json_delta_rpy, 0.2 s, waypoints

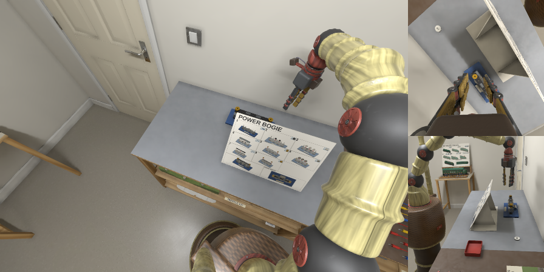R 667 299 284, -2 -1 -100, -98 22 1, 40. Base. Camera 28 241 885, 36 33 -87, 68 -73 0

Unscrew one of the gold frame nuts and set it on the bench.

{"arm": {"position": {"x": 4.6, "y": 30.3, "z": -51.0}, "rotation": {"roll": 0.3, "pitch": -0.3, "yaw": -11.5}}}
